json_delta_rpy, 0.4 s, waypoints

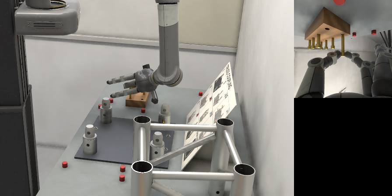R 380 192 103, -46 75 -47, -86 -50 4, 9, tips 0 -17 175, 30 101 174, 0 15 177, -30 105 172. Base. Camera 237 -1446 775, 12 91 -41, 99 -11 4

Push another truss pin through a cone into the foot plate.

{"arm": {"position": {"x": -7.4, "y": -1.9, "z": 29.7}, "rotation": {"roll": -4.9, "pitch": -2.2, "yaw": -2.9}, "grip": 0.00, "thumb": {"thumb_x": 0.0, "thumb_y": 20.7, "thumb_z": -9.1}, "index": {"index_x": 0.0, "index_y": -3.9, "index_z": 1.2}, "middle": {"middle_x": 0.0, "middle_y": -30.0, "middle_z": -15.0}, "ring": {"ring_x": 0.0, "ring_y": -6.3, "ring_z": 3.2}}, "base": {"forward": 0.7, "left": 0.0, "turn_left": 0.0}}
